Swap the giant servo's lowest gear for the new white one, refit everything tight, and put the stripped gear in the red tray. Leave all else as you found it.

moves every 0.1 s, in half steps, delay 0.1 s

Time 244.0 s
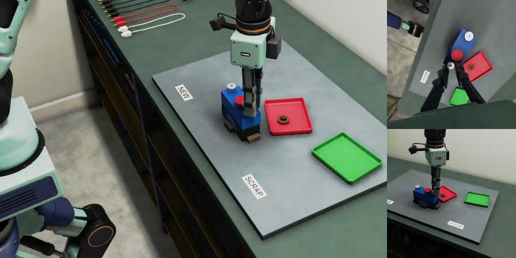C542 R517661446500600500547500588020e440549434

R494500497500606500500
R494502497500606500500
R493502499500608500500e494498514
R494502500499606501500
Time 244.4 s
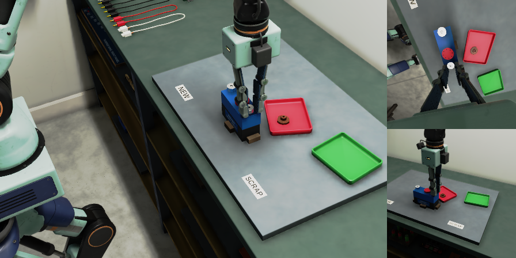C542 R515661446500600500596500529020e439549439

R493502501500604500500
R496500501500572500500
R499500501500538500510
R499500501500516500506
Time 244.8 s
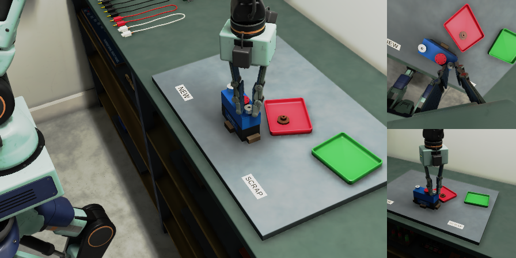C542 R514661446500600500592500460020e437549442

hold
hold
R501500499500492500500
R504500499500452500500
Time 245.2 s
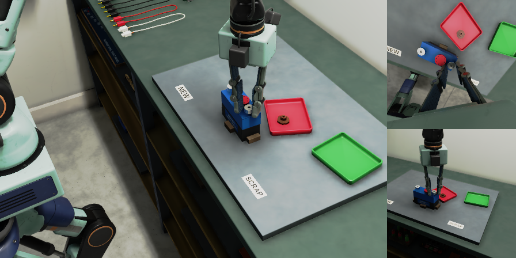C542 R514661446500600500589500454026e437549442

R507500499500410500500
R507500499500392500500
R506500500500384500500
R504500501500386500500
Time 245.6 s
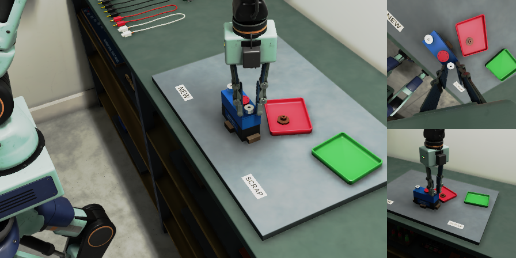C542 R515661446500600500600500508026e439549439

R506500503500386500500
R506500506500386500500
R506500506500394500490
R503500503500434500500
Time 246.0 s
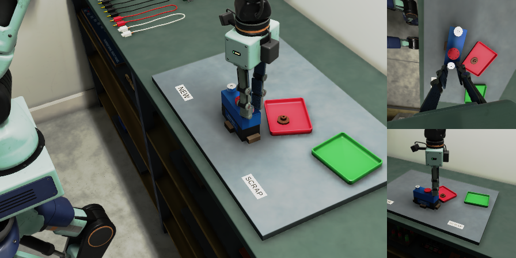C542 R516661446500600500559500581026e440549435

R500500500500478500500
hold
R499500499500508500500
R497502497500546500494
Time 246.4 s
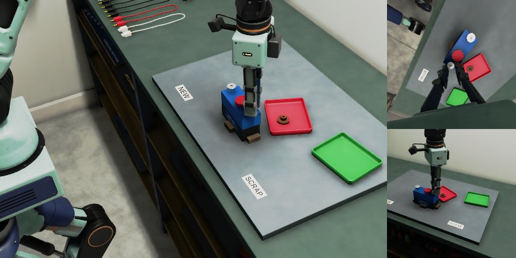C542 R517661447500600500533500594020e441549433

R496502496500586500500
R494502494500604500500
R493502496500606500500
R493502499499608501500
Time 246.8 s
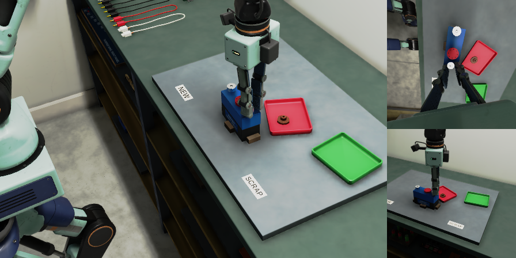C542 R516661446500600500576500564020e440549436

R493502499499608501500
R493502501500608500500
R493502501500600500500e494500514
R496502501500570500500
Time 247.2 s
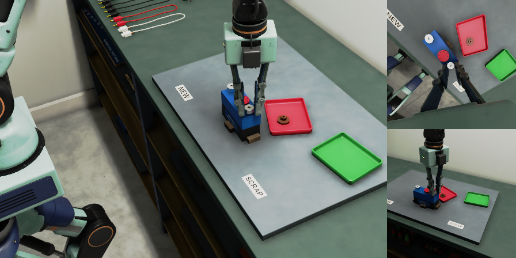C542 R515661445500600500599500488020e438549441

R499502501500538500510
R499502501500516500506
hold
hold
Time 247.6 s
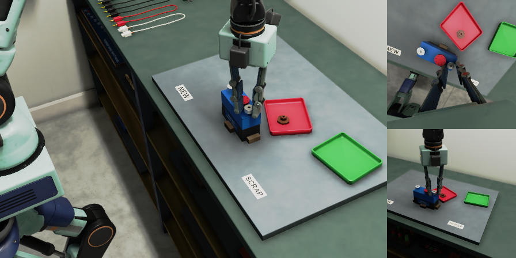C542 R514661446500600500589500454026e437549442

R501498499500492500500
R504498499500452500500
R506500500500410500500
R507500499500392500500
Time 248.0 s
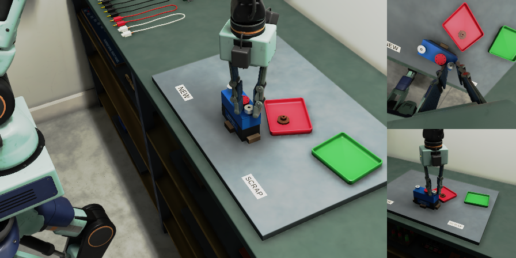C542 R514661446500600500595500468026e438549441

R506500500500386500500
R507500501500386500500
R506500503500388500500
R504500504500386500500
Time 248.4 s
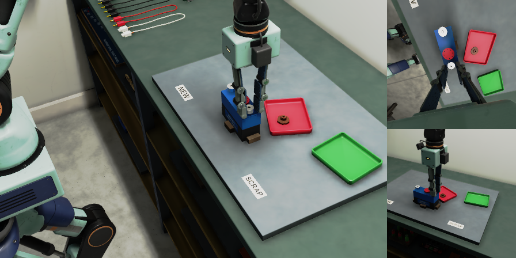C542 R516661446500600500587500549026e439549437

R504500504500394500490
R503500503500432500500
hold
hold
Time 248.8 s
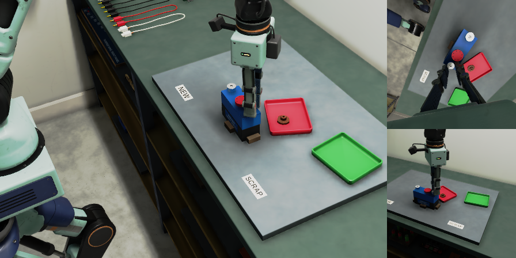C542 R517661447500600500534500594021e441549433

R499500499500508500500
R497500497500546500494
R497500494500586500500
R496500496500602500500
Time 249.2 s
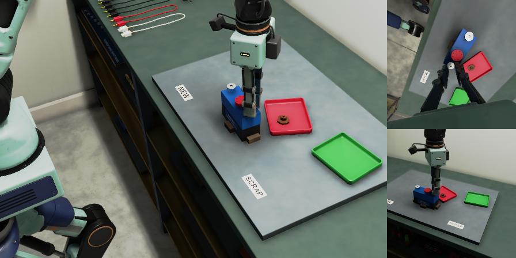C542 R516661446500600500547500589020e440549434

R494502494500606500500
R494502497500606500500
R493502499499610501500
R493502499499608501500
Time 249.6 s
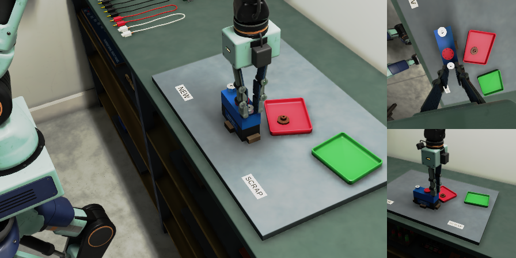C542 R515661446500600500596500529020e439549438

R493502501500600500500
R494500500500572500500
R497500500499540501510
R499502501499514501506
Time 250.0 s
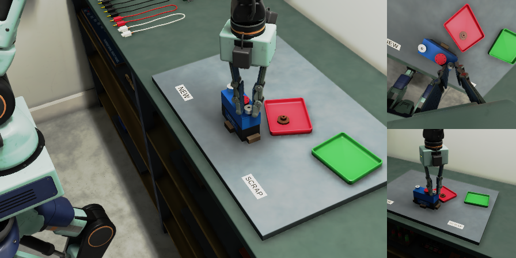C542 R514661446500600500592500460020e437549443

R500500500500504500500
hold
hold
hold
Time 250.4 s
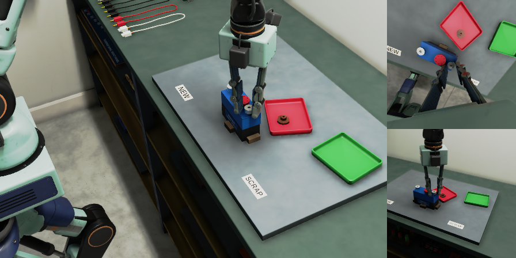C542 R514661445500600500589500454026e437549443

R503500500500452500500e506498483
R506500500500404500500
R508500500500388500500
R507500501500386500500
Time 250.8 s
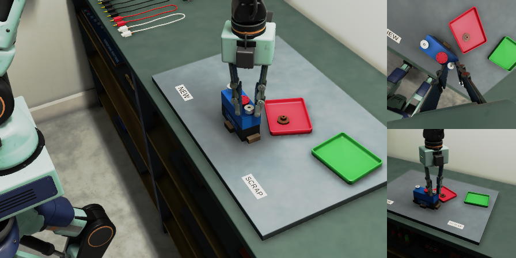C542 R515661445500600500599500487026e438549440

R507500501500388500500
R506500503500388500500
R504500504500386500500
R503500506500394500490
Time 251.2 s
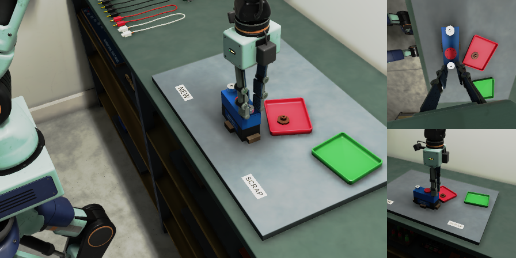C542 R516661446500600500575501566026e440549436

R503500503500434500500
hold
hold
R499500499501508499500
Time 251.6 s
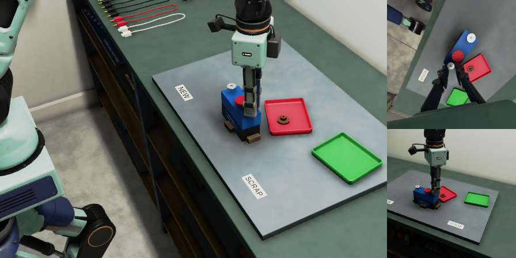C542 R517661447500600499533501594020e441549433

R499500496500544500494
R497500494500586500500
R496500496500606500500
R494500494500608500500
